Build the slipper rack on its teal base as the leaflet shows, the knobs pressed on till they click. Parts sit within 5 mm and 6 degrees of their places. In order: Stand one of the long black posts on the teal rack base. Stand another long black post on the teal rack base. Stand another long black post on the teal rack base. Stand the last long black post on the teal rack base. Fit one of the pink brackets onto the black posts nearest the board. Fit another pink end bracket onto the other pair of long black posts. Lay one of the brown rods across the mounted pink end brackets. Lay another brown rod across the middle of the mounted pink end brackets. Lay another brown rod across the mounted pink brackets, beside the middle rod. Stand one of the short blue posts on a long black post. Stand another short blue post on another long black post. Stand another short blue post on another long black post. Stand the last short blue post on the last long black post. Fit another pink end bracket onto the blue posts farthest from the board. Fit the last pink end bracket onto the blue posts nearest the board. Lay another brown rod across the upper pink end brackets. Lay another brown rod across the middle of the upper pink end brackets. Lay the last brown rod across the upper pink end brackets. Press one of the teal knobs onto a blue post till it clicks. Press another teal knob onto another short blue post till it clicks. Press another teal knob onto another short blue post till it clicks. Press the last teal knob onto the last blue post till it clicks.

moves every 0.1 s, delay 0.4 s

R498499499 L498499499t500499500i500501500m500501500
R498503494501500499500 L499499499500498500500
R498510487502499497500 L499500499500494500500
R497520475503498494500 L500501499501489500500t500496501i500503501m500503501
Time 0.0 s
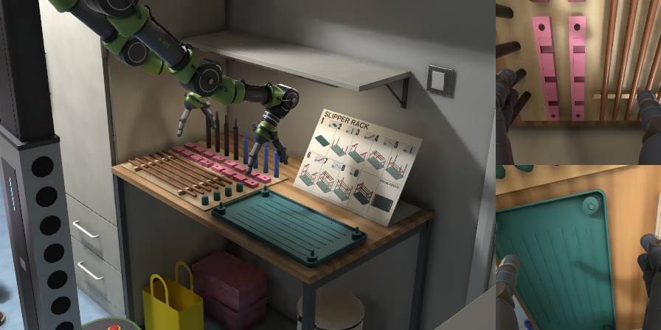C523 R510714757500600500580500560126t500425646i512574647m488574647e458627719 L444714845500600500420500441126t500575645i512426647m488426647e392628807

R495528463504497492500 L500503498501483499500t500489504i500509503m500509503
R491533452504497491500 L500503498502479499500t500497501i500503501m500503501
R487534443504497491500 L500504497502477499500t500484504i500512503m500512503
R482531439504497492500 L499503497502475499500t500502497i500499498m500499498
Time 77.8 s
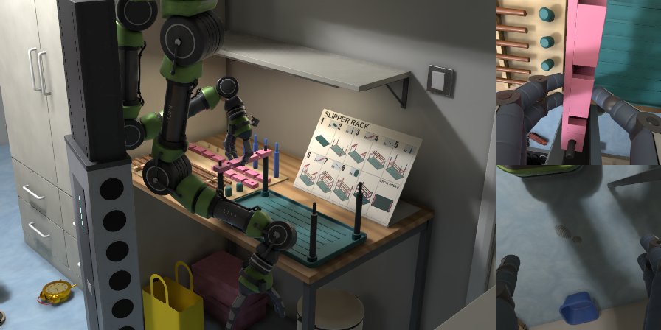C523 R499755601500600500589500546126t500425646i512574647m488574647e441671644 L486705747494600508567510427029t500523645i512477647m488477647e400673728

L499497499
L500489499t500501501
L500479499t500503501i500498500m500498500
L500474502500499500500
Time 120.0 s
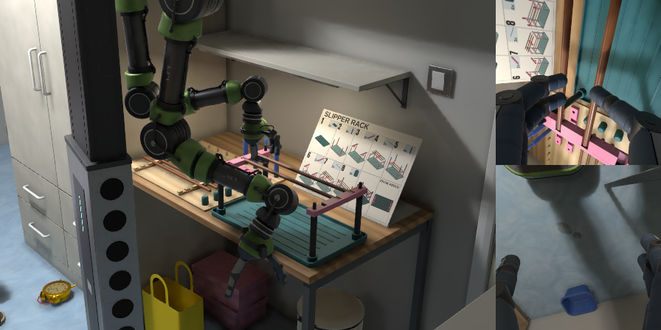C523 R499730601500600500589500546126t500425646i512574647m488574647e441646644 L508693734542585533439553441025t500521646i512480647m488480647e411649733

L460513561499500502500
L459518559499500503500
L458522557498500504500
L457527555497500505500
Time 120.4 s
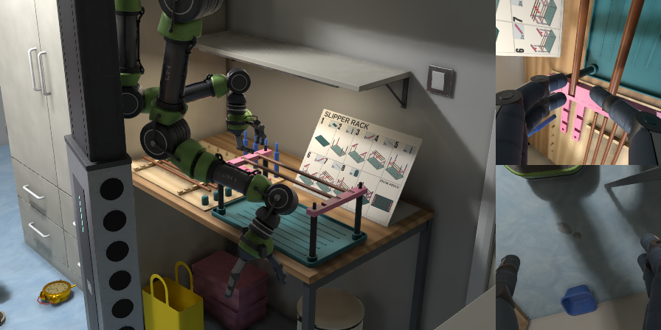C523 R499730601500600500589500546126t500425646i512574647m488574647e441646644 L497694754542584533440553440025t500521646i512480647m488480647e400648730

L457531552496500506500
L456535549496500508500
L454536546496500508500
L451536544495500509500
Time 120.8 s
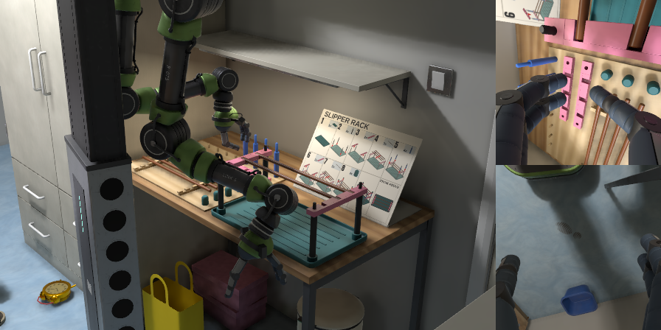C523 R499730601500600500589500546126t500425646i512574647m488574647e441646644 L484700772540587531438550439025t500521646i512480647m488480647e397647725

L447535540495500509500
L444534536495500509500
L441531532495500509500
L438530529495500509500
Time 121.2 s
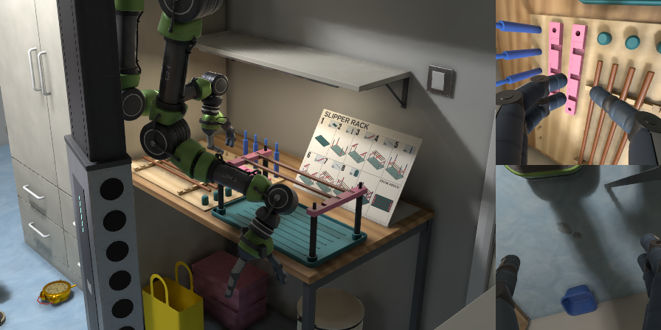C523 R499730601500600500589500546126t500425646i512574647m488574647e441646644 L470711787533591526434542437025t500521646i512480647m488480647e402648723

L436528527494500509500
L435526524494500509500
L438523521495501509500
L443520517495501508500
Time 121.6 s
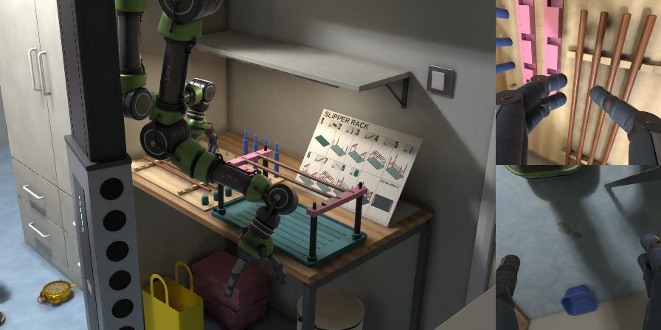C523 R499730601500600500589500546126t500425646i512574647m488574647e441646644 L452721798525595520431532435025t500521646i512480647m488480647e407648725

L454515513
L465511509497500505500
L479506505
hold
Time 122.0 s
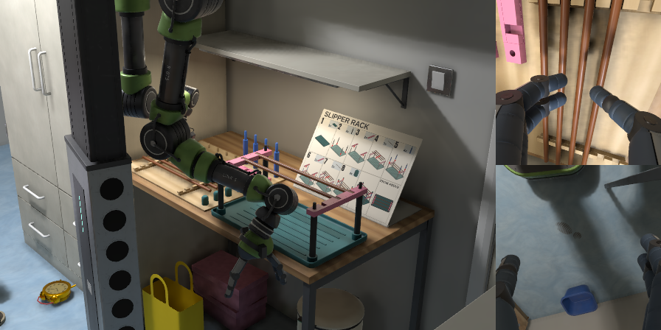C523 R499730601500600500589500546126t500425646i512574647m488574647e441646644 L433729804517598514428522434025t500521646i512480647m488480647e410649729

hold
hold
hold
hold
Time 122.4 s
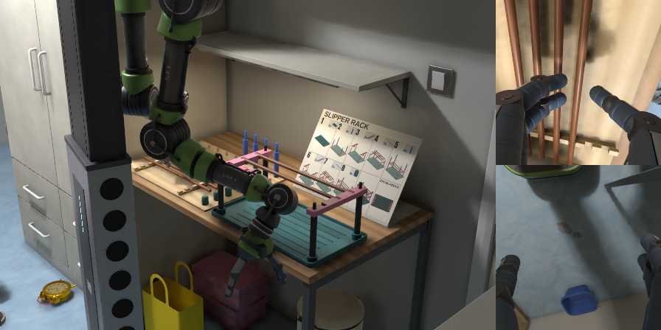C523 R499730601500600500589500546126t500425646i512574647m488574647e441646644 L424731806514598511427517434025t500521646i512480647m488480647e411649731

hold
L500500500
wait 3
L501506500t500499500i500501500m500501500
L502513501501501500500
L503521502t500495498i500504499m500503499
L503524502t500496500i500504500m500503500
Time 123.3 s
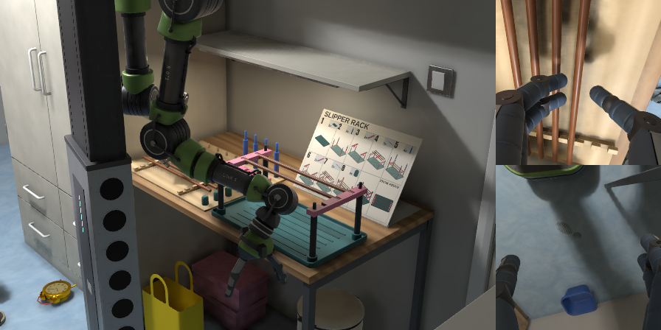C523 R499730601500600500589500546126t500425646i512574647m488574647e441646644 L424732807513599511427517434025t500521646i512480647m488480647e411649732

L503523502t500495500i500505500m500505500
L502519501i500505500
L502512501t500496500i500505500m500504500
Lt500495500i500505500m500505500
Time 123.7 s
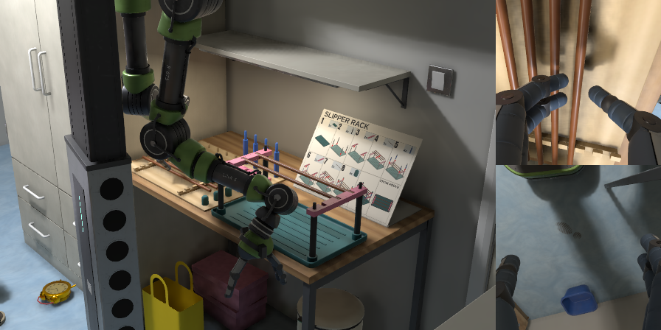C523 R499730601500600500589500546126t500425646i512574647m488574647e441646644 L425737807513598512427517434019t500518645i512482646m488482646e412649734

Lt500495500i500505500
Lt500501500i500500499m500505500
Lt500497498i500503498m500502499
Lt500492496i500507497m500505497
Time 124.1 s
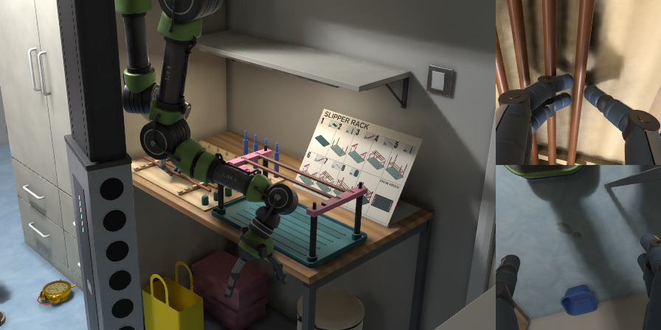C523 R499730601500600500589500546126t500425646i512574647m488574647e441646644 L425742808513598512427517434010t500514645i512487647m488487646e412649736

Lt500487494i500510496m500508496
Lt500487494i500510496m500509496
L499498499t500488495
L500490499
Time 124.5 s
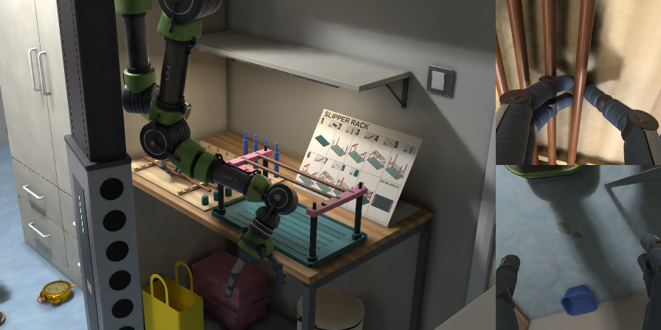C523 R499730601500600500589500546126t500425646i512574647m488574647e441646644 L425742808513598512427518434008t500513645i512488646m488488646e412649736

L502481499500499499500
L510473499501498495500
L520468498501497491500
L532463496502497486500
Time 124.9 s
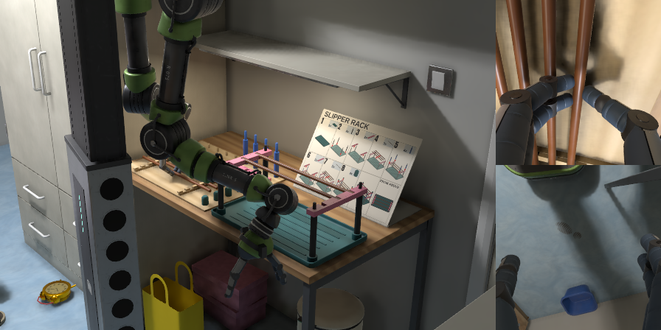C523 R499730601500600500589500546126t500425646i512574647m488574647e441646644 L425741808513598512427518434007t500512644i512488646m488488646e412649736

L542458493502496483500
L549455490503496481500
L553453487503496481500
L556454484503497482500
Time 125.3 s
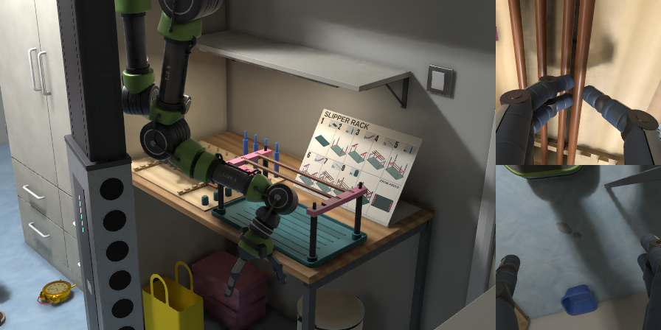C523 R499730601500600500589500546126t500425646i512574647m488574647e441646644 L431732807520597513430523433007t500512644i512488646m488488646e411649732

L557456480502497483500
L558460475502498486500
L559464470502498489500
L559468464502499493500
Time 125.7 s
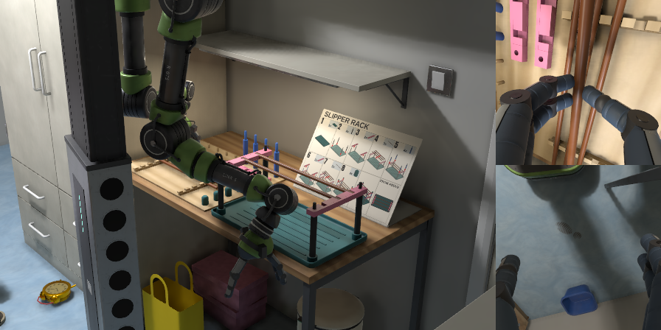C523 R499730601500600500589500546126t500425646i512574647m488574647e441646644 L447718804537591518439539431007t500512644i512488646m488488646e409648726

L558472459502500496500
L555476453502501499500
L553479449502501501500
L549482444503501502500
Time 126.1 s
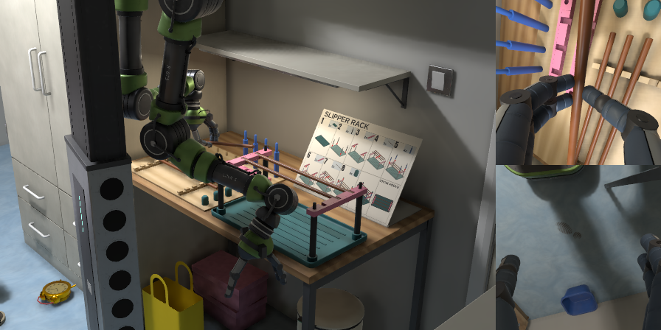C523 R499730601500600500589500546126t500425646i512574647m488574647e441646644 L466707796547585521446547431007t500512644i512488646m488488646e405648722

L546484440503501502500
L541486437503501502500
L538488434503501502500
L533490431503501502500
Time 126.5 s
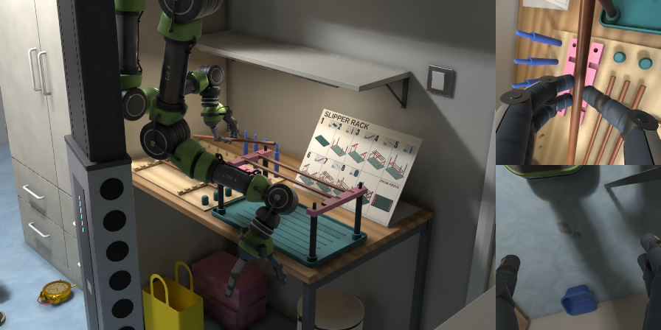C523 R499730601500600500589500546126t500425646i512574647m488574647e441646644 L483700782547585523445549432007t500512644i512488646m488488646e401648724

L530492429503501502500
L527494428503501502500
L524496427503501503500
L522499426503501503500
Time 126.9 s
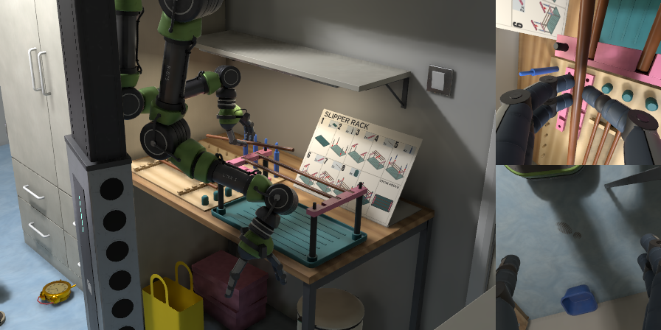C523 R499730601500600500589500546126t500425646i512574647m488574647e441646644 L495696762545586526443550435007t500512644i512488646m488488646e400648728

L521501425503502504500
L519504425503502504500
L518505425503502504500
L516506429503501504500
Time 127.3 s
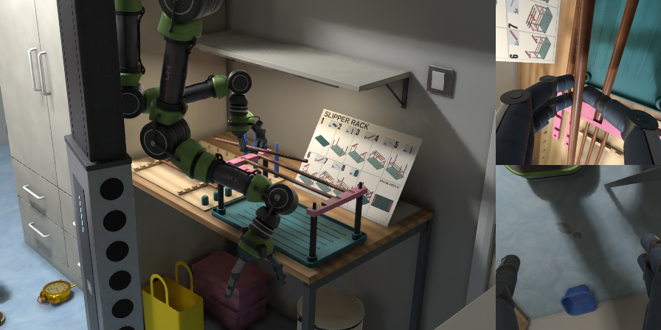C523 R499730601500600500589500546126t500425646i512574647m488574647e441646644 L503694740542586529441551437007t500512644i512488646m488488646e405649732

L514506436503501503500
L511506449502501503500
L507505462
L503503477501501501500
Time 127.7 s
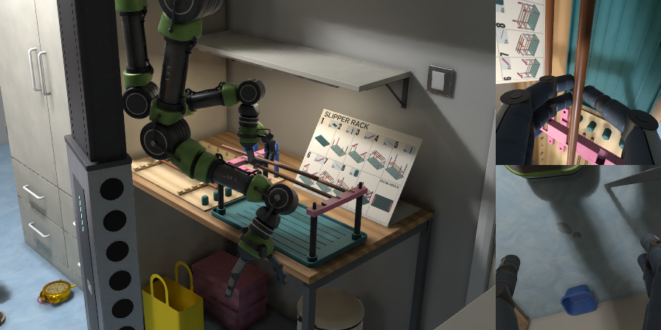C523 R499730601500600500589500546126t500425646i512574647m488574647e441646644 L509695717539586532438550440007t500512644i512488646m488488646e416649731

Lt500490496i500511496m500510496
L499500496500500500500
hold
hold
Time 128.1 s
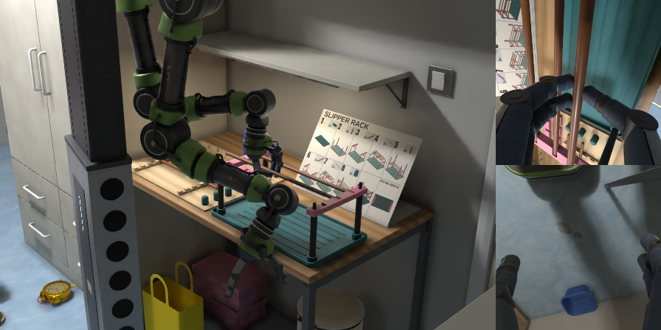C523 R500730601500600500589500546126t500425646i512574647m488574647e441646644 L513697703537587534436550442007t500512644i512488646m488488646e424648728

hold
L499506500499500499500
L499512501
L498515501
L499515501
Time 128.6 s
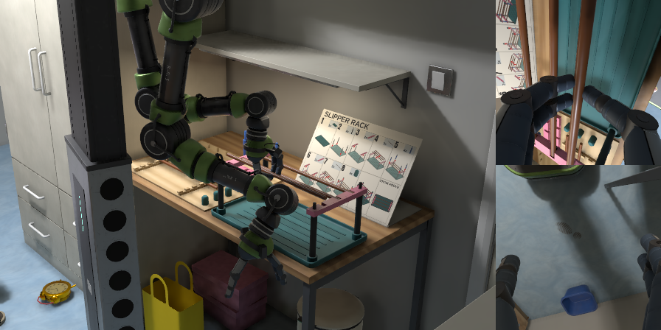C523 R499730601500600500589500546126t500425646i512574647m488574647e441646644 L513697702537587534436550442007t500512644i512489646m488488646e424648727

L499515500
L499515500
L498511500
hold
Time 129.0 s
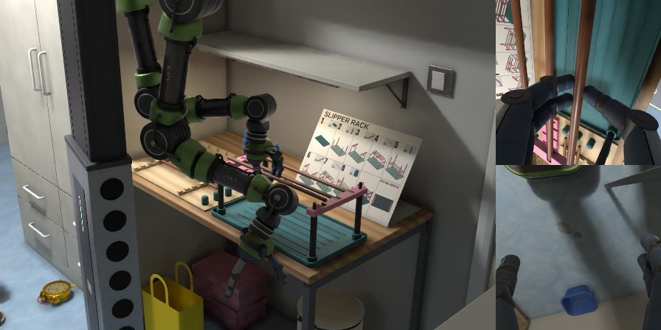C523 R499730601500600500589500546126t500425646i512574647m488574647e441646644 L513701702537587533436550441007t500512644i512489646m488488646e424648728

hold
hold
Lt500492497i500508497m500508497
L499500500t500497499i500503499m500503499
